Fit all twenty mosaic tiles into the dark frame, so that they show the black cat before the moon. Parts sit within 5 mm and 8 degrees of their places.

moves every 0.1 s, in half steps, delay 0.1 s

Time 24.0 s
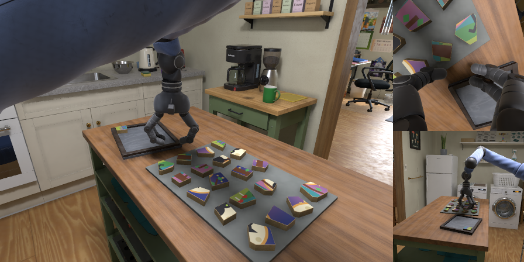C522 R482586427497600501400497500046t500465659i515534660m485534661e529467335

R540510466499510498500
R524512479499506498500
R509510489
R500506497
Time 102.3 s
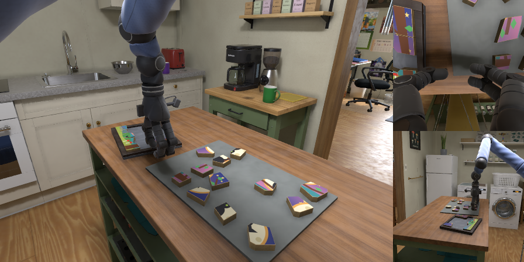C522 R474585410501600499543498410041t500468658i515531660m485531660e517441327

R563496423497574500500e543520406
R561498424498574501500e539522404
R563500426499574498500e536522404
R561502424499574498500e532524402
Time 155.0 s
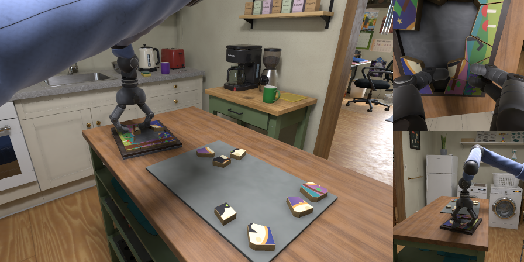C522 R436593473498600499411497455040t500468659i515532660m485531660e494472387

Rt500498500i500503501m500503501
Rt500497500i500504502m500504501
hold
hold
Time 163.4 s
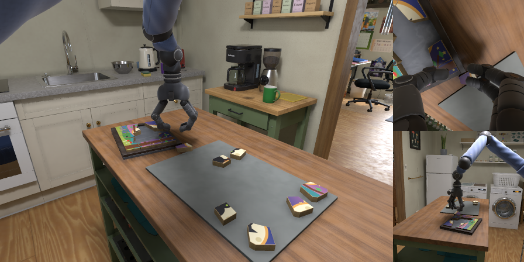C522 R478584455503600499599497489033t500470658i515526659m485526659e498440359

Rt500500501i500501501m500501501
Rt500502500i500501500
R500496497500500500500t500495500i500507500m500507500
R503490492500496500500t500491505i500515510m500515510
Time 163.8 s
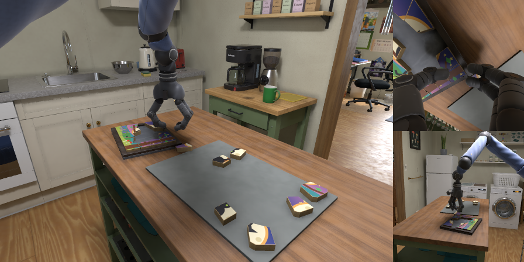C522 R476584457502600499599498484033t500471658i515527660m485527660e496442362

R514480480502490499500t500487511
R533466462502484499500
R550458444500478500500
R564458427500472500500
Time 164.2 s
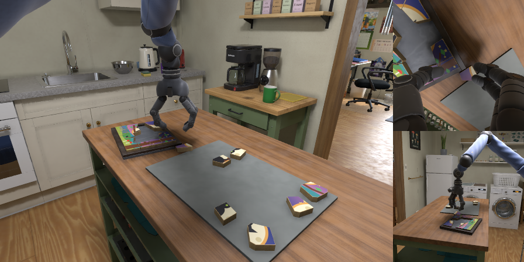C522 R482579451503600500600497493061t500457669i515541670m485541670e498438356

R576464414499466498500t500497502e521464414
R581472410499464498500t500500499e520468412
R578482415497464500500t500501499e529484417
R564492430497470500500e546512427
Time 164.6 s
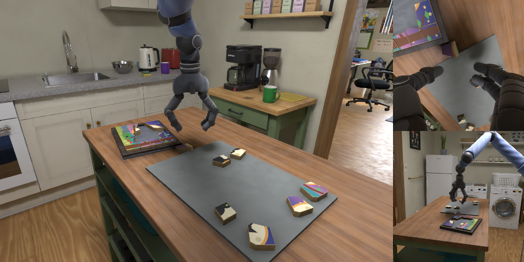C522 R499572432503600501598497518063t500456670i515541670m485542670e503430336

R548498446499478498500e541518444
R530500464499486498500
R516496481499492498500
R505496493
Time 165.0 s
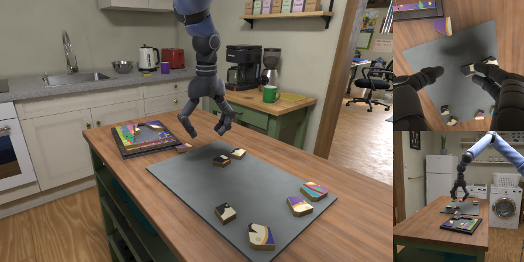C522 R508572422502600501594497533062t500457669i515541670m485542670e510431323

R500496497
hold
R499498498500500500500
hold
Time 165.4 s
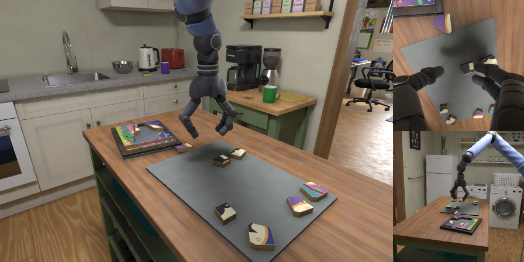C522 R509572421503600501594497534062t500457669i515541670m485542670e510431322

hold
hold
R488502508500498500500t500501499i500498498m500498498
R482508516500496500500t500505493i500495492m500495492
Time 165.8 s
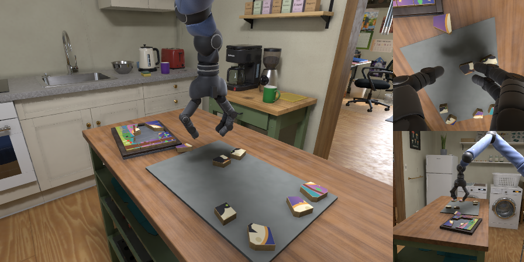C522 R509572421502600501594497534062t500457669i515541670m485542670e510431322

R469518529500492500500t500505492m500495492
R456528540500490500500i500497495
R440538553500486500500t500501498i500501500m500500501
R431544561500484500500t500499505i500498500m500498500
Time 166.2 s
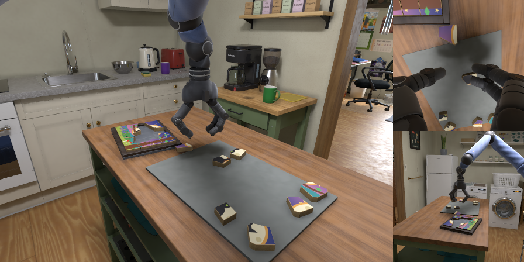C522 R502577428502600501592498540050t500463661i515536662m485536662e509433329

R436542557500484500500t500498503i500500499m500499499e480524578
R448532544502488499500t500501500i500499500m500500499e481518561
R463520531502492499500t500503498i500498499m500499499
R479510518t500501497i500500499m500501500
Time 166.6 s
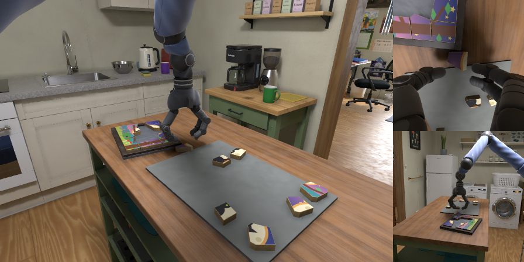C522 R490586440503600501587497549050t500462663i515535662m485535662e505437345

R490508506501498502500i500501500
R496508501i500501500
R497504500t500500499
R496500501
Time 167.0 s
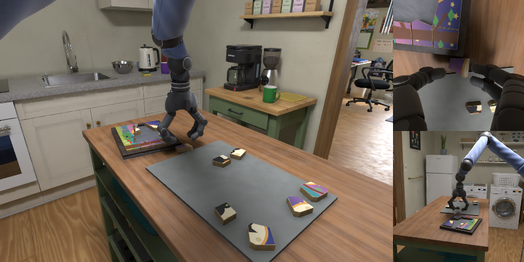C522 R488588441502600501586498551050t500463661i515535662m485536662e505439349

R496498501
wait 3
R499498498
R500498497
hold
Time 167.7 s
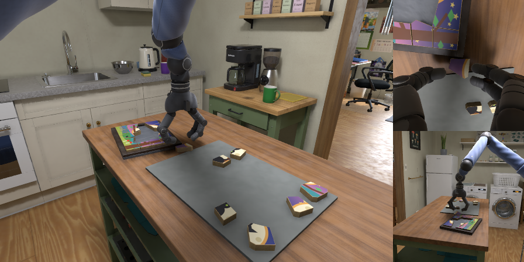C522 R488588441502600501586498551050t500463660i515535662m485536662e505440349

hold
hold
R495506504488500492500
R495516507477500485500
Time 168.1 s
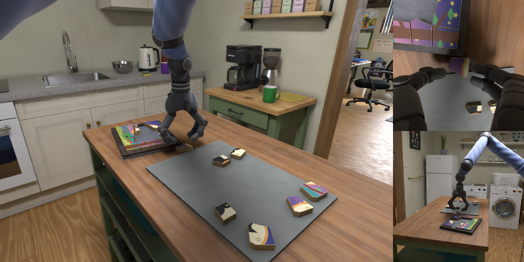C522 R488589441502600500586498550050t500463660i515535662m485536662e505440348

R493520511478500487500
R495518504482500491500
R500516497490500495500
R500512497
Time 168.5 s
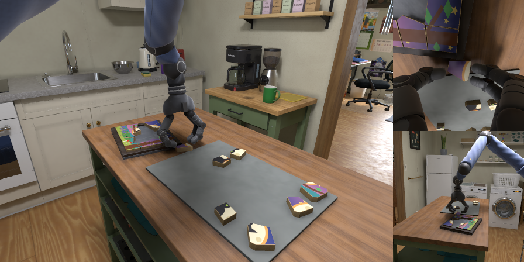C522 R488593442510598485586499551050t500463660i515535662m485536662e494441364

R497508497
R497504500
hold
hold
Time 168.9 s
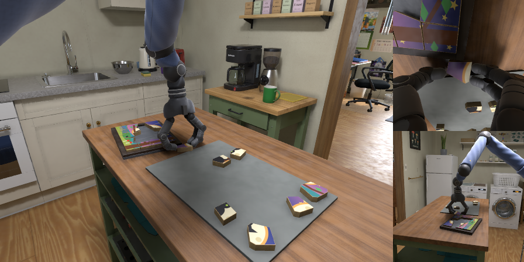C522 R488595441510598486586498551050t500463660i515535662m485536662e494442365

Rt500504498i500496498m500496498
Rt500505498i500495498m500495498
hold
R497498500t500498501i500499500m500499500
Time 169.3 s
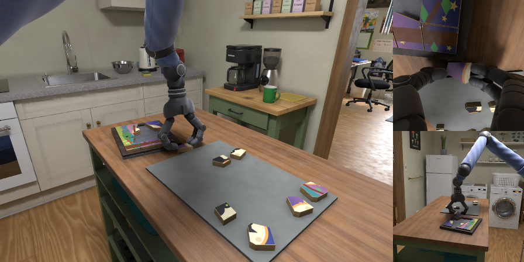C522 R488595441511598486586498551044t500466659i515533660m485533660e494442365

Rt500500501i500499499m500498499
Rt500502500i500498499
Rt500502499m500498499
Ri500498500m500498500
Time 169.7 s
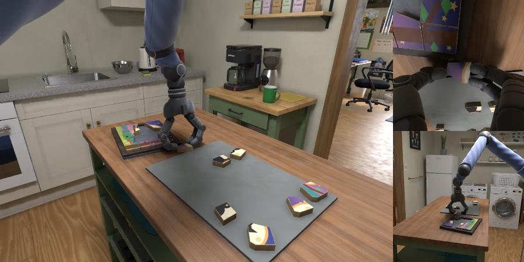C522 R488595441511598486586498551044t500465660i515532660m485532660e494442365

R497496500t500502499
Rm500498500
R497496500i500498499
Rt500503498i500497499m500497499
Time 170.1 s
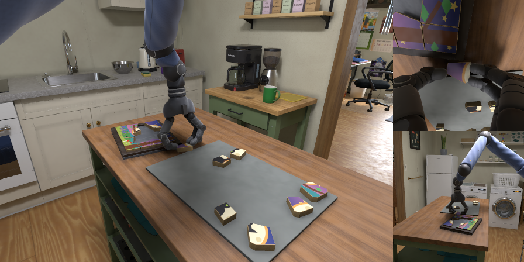C522 R488595441511598486586498551043t500465659i515531660m485532660e494442365

R496494501
R496492501t500504498
R497492503i500496499m500496499
hold
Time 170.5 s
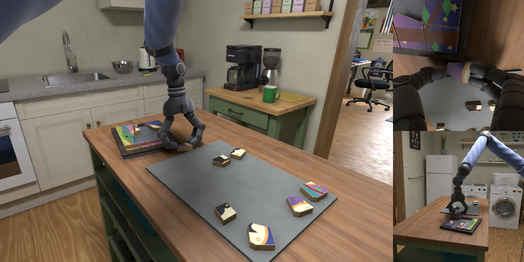C522 R488594442511598486586498551043t500465659i515531660m485532660e494441365

R497496500
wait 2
R497486500
R496472501i500497499m500497499
R490466506502506499500t500503499
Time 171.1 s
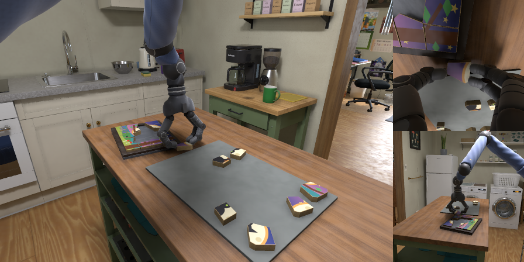C522 R488592442511598486586498551043t500465659i515531660m485531660e493440364

R483466514504514499500
R469470529507526499500
R454474542510538499500m500498499
R437484556512552498500
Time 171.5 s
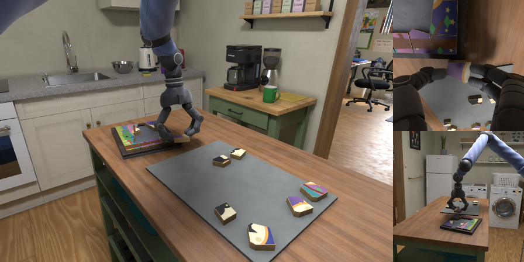C522 R483585446509599488593496538043t500465659i515531660m485531660e493439364

R428492567513562500500
R420498573513566500500
R422498572511568501500
R419498571510568502500e486544551
